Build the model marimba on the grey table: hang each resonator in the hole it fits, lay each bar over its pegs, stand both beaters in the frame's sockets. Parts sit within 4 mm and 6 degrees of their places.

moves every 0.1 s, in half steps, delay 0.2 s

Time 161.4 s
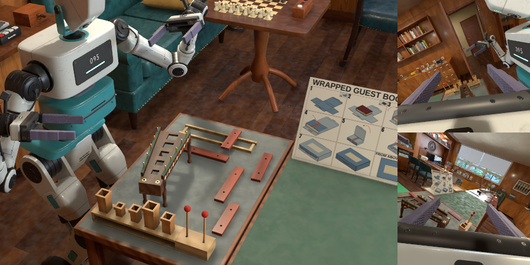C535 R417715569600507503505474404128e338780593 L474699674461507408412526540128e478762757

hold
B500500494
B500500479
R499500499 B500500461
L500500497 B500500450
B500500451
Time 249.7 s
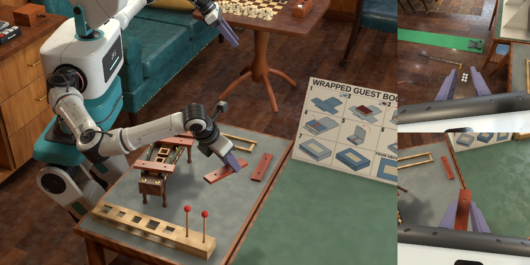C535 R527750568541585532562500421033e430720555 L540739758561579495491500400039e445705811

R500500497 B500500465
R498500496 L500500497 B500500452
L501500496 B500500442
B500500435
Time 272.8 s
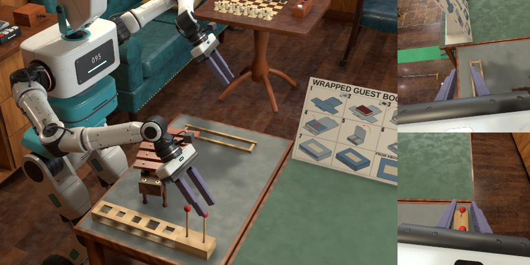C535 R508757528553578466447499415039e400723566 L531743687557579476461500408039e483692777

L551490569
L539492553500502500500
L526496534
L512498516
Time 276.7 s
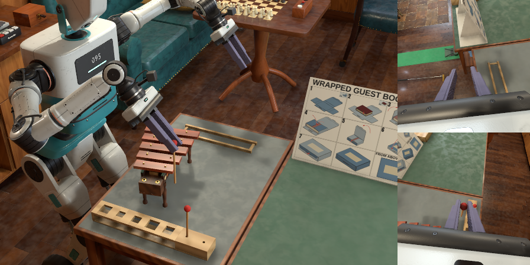C535 R483724560561576478466500406018e381714558 L547739708556579474458500409039e475701791

R451536561501486501500
R469550542501490501500
R483552522
R494540510e479512497
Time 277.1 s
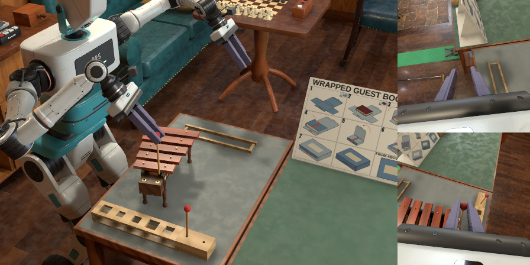C535 R473729573563576485475501403018e373717556 L547739708556579474458499409039e475702791

R500522503e489504498
R500506500e497498500
hold
hold
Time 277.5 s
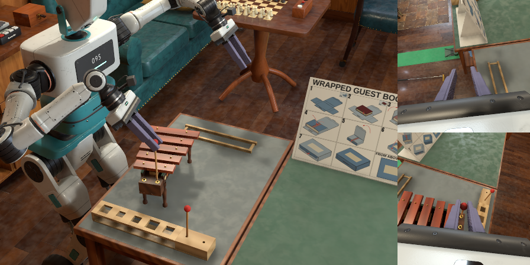C535 R472737575563576486477502403018e369720556 L547739708556579474458500409039e475702791

hold
hold
R501504499
R501508499
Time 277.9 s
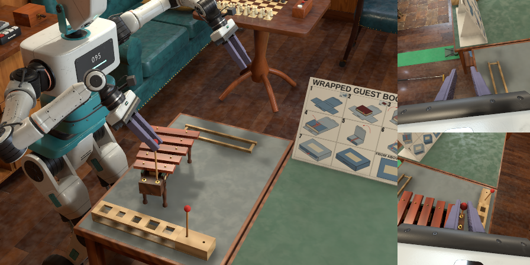C535 R472736575563576486477502403018e369720556 L547739708556579474458500409039e475701791

R500510497
R500510497
R500510500
R501512501
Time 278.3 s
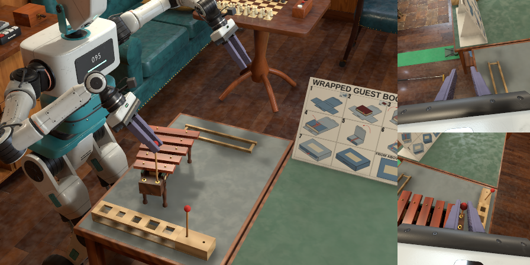C535 R472738574563576486477502403018e368720556 L547739708556579474458500409039e475701791

R500512500
R500512500
R500510500
R500510500
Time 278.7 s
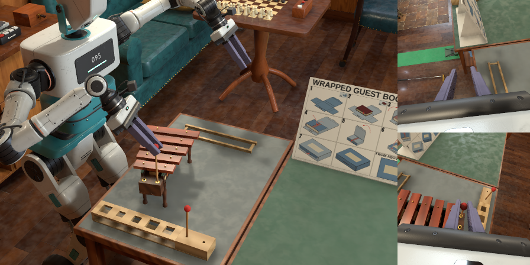C535 R472741574563576486477502403018e367722556 L547739708556579474458500409039e475701791

R500512500
R500512500
R500512500
R500512500
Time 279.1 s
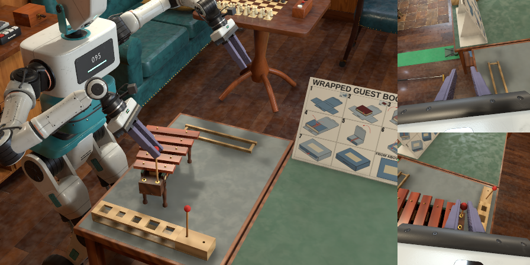C535 R472743574563576486477502403018e367722556 L547739708556579474458500409039e475701791

R500510500
R500510500
R500512500
R500512500
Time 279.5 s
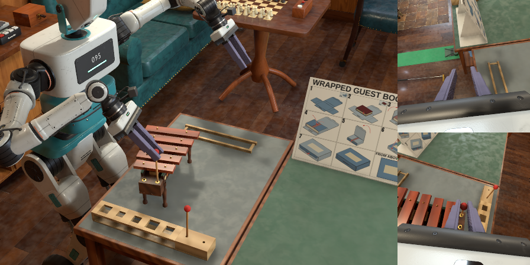C535 R472745574563576486477502403018e366723556 L547739708556579474458500409039e475701791

R500512500
R500512500
R500508500
hold
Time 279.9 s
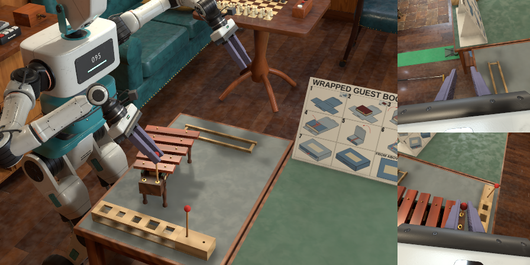C535 R472748574563576486477502403018e365724556 L547739708556579474458500409039e475701791

R500504500500500500500
hold
hold
R500504500500500500514
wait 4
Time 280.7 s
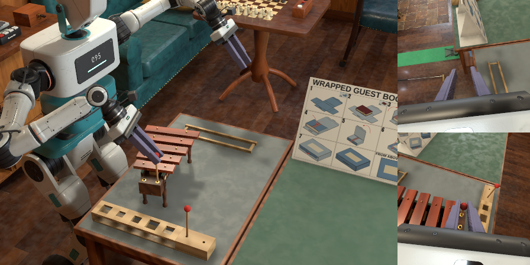C535 R472748574564576486477502403018e365724556 L547739708556579474458500409039e475701791

hold
hold
hold
hold
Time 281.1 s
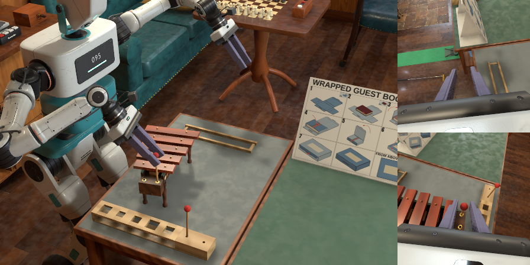C535 R472749574564576486477502403032e365725556 L547739708556579474458500409039e475701791

R500484500
R501466499
R508450488
R517448472500502503508
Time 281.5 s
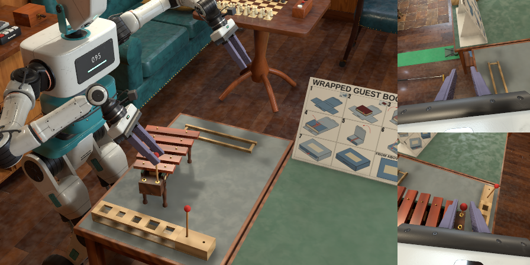C535 R472747574564576486477502403032e365724556 L547739708556579474458500409039e475701791

R534474447
R548508425500502503500
R553532413500504503500
R551540415497504503500
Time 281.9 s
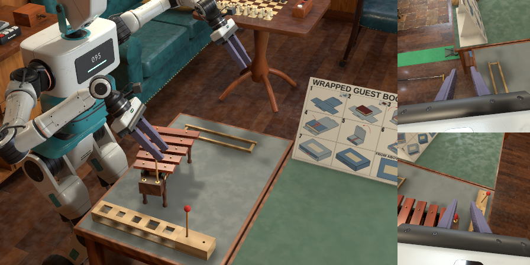C535 R477739566562577486476502403040e370721556 L547739708556579474458500409039e475701791

R549542418497504503500
R548542422499504501500
R542542428497504500500
R537542437497504500500
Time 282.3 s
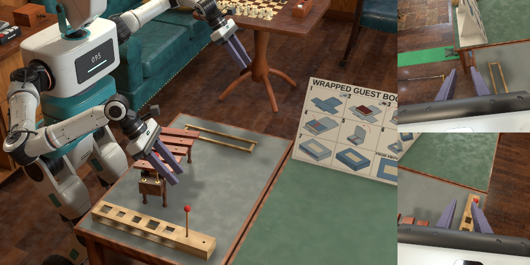C535 R488747548559579484473501404040e378723557 L547739708556579474458500409039e475701791

R527538454
R517530472
R506518487
hold
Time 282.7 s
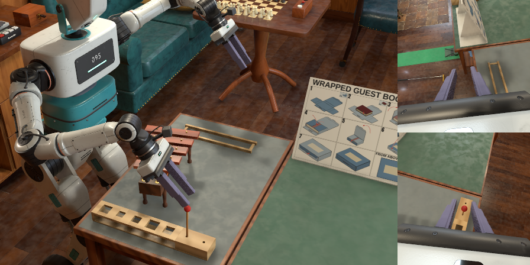C535 R495756536558579483472500404040e385725559 L547739708556579474458500409039e475701791

hold
hold
R501512499
R501524499
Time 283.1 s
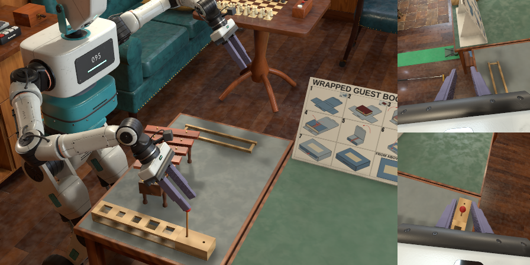C535 R495757535559579482472500404040e385726560 L547739708556579474458500409039e475701791

R500532500499502501500
R500534500
R501528501
R500520500500500500471
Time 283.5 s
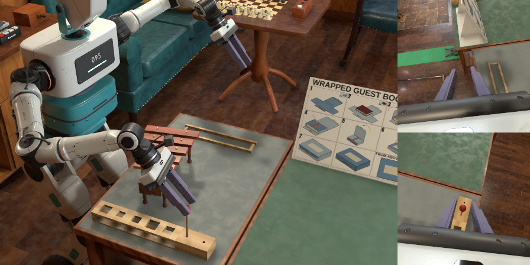C535 R495762535558579481471499404040e385728560 L547739708556579474458500409039e475701791

R500512500
hold
hold
R500500500
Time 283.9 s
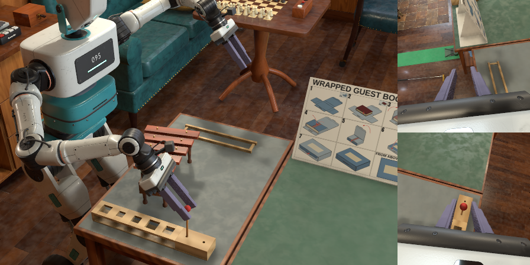C535 R496766535558579481471499404039e384730560 L547739708556579474458500409039e475701791

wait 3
R500500500500500500490
hold
hold
R500486500
R500468500
R500452500
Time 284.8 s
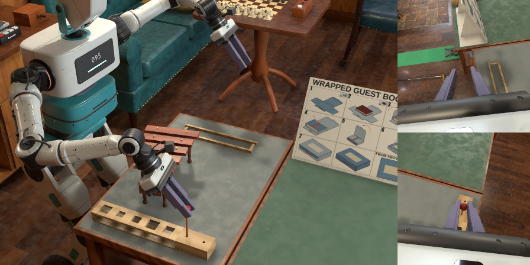C535 R496766535558579481471499404018e384730560 L547739708556579474458500409039e475701791

R499444501
R493434507
R488426516
R472426534501498499500
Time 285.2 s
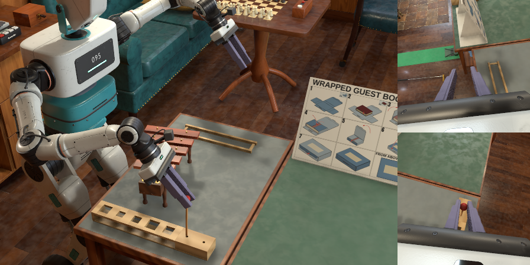C535 R495753536558579481471499404018e386724560 L547739708556579474458500409039e475701791

R455436554
R443452567500496500500
R439466575501496501500
R437478578501496501500e451490489
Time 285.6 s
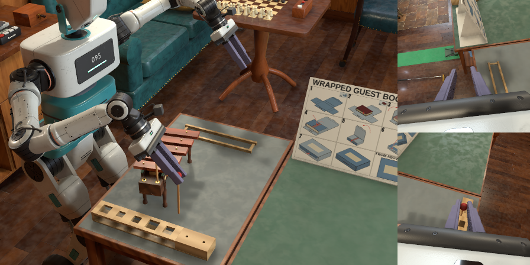C535 R486739546559578482472499404018e379720557 L547739708556579474458500409039e475701791

R435486579503496500500
R437490578503496500500
R441492573501496501500
R445498569501496501500
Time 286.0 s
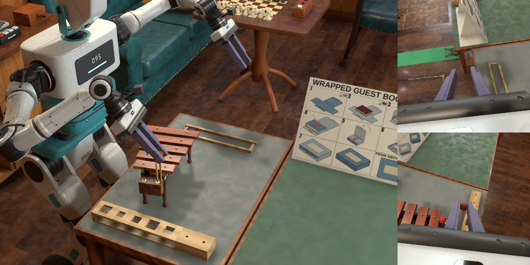C535 R474735561560578483474500403018e371719556 L547739708556579474458500409039e475702791

R450502560
R463510545501498501500
R478514528501498501500
R490512515
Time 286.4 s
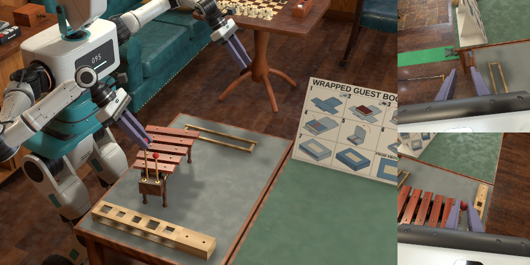C535 R462735575561578485476500403018e363718555 L547739708556579474458500409039e475702791

hold
hold
hold
R500502500
R500504500
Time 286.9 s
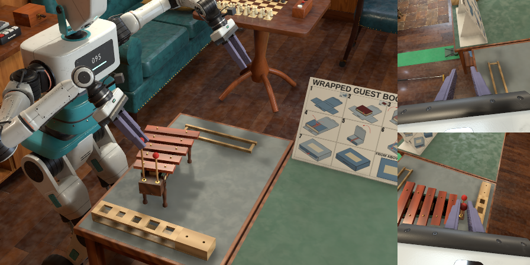C535 R461736577561578486476500403018e362719555 L547739708556579474458500409039e475702791

R500508500501500499500
R499510499
R499510499
R500510500
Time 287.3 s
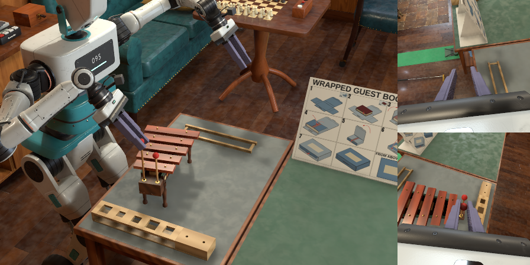C535 R461738577561578486476501403018e360720555 L547739708556579474458500409039e475702791

R500512500
R500512500
R500512500
R500512500
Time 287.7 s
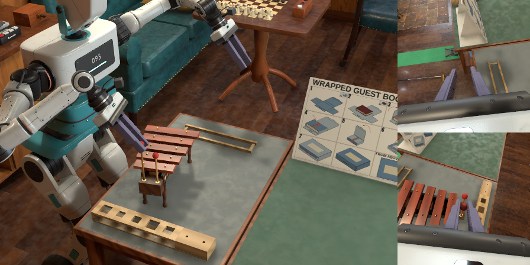C535 R461740577561578486477501403018e360720555 L547739708556579474458500409039e475702791

R500510500
R500510500
R500512500
R500512500
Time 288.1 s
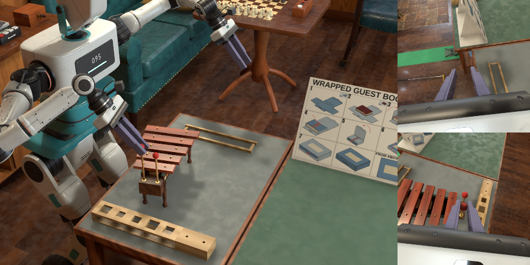C535 R461743577561578486477501403018e359721555 L547739708556579474458500409039e475702791

R500510500
R500510500
R500512500
R500512500
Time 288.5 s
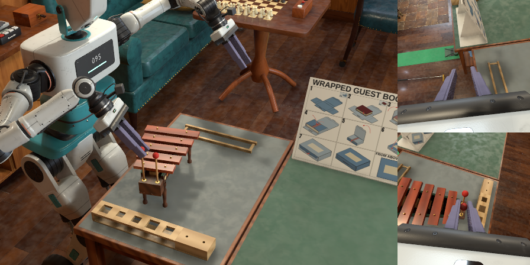C535 R461745577561578486476501403018e358722555 L547739708556579474458500409039e475702791

R500512500
R500512500
R500508500
hold
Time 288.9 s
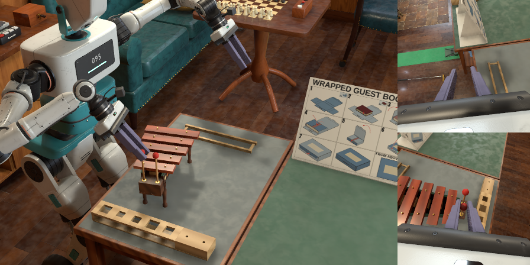C535 R461748577561578486476501403018e357723555 L547739708556579474458500409039e475702791

hold
R500500500500500500514
hold
hold
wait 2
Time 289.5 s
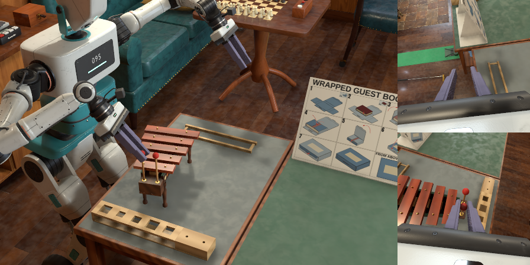C535 R461748577561578486476501403018e357723555 L547739708556579474458500409039e475702791

hold
hold
hold
hold
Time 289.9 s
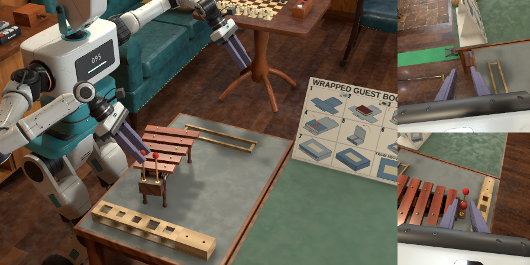C535 R461748577561578486476501403032e357723555 L547739708556579474458500409039e475702791

R500484500
R499464499
R496442496
R488426492500500500540
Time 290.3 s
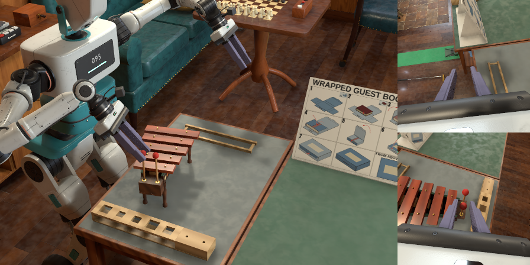C535 R461744577561578486476501403032e358722555 L547739708556579474458500409039e475702791

R470420479500500500540e489466498
R451424468500500500540
R441430461500500500540
R444440461500500500529
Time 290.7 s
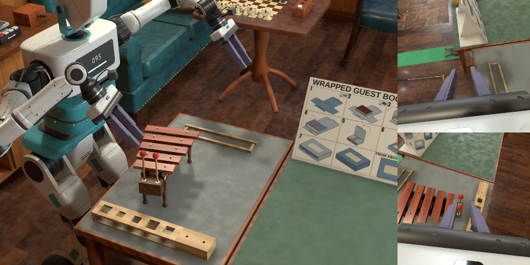C535 R456730574561578486476501403040e358717555 L547739708556579474458500409039e475702791

R459456471
R473470482
R485486490
R496496496
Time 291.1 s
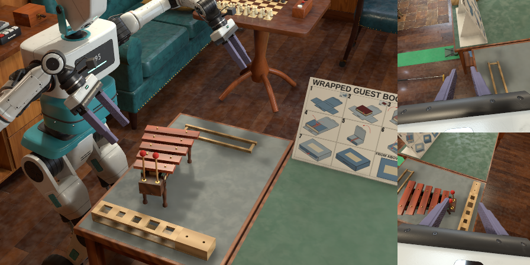C535 R445718567562578486477501403080e349713556 L547739708556579474458500409039e475702791

hold
hold
hold
hold
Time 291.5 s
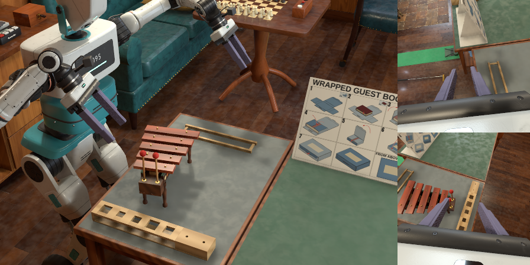C535 R444717566562578486476501403080e348713556 L547739708556579474458500409039e475702791

hold
hold
hold
hold
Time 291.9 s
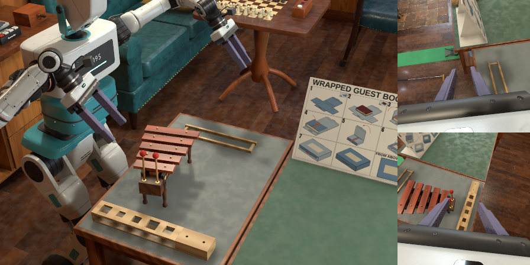C535 R444717566561578486476501403080e349713556 L547739708556579474458500409039e475702791

hold
hold
hold
hold
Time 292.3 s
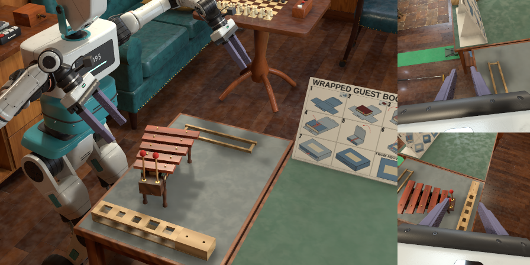C535 R444717566561578486476501403080e349713556 L547739708556579474458500409039e475702791

done
